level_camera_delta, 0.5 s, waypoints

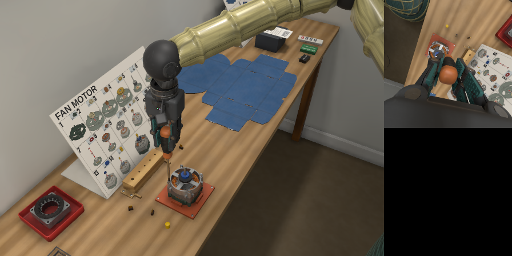R -61 671 695, -1 100 1, -94 -1 34, 27. Camera 921, 0 68 74, 100 0 0

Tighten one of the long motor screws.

R500492501500418500473
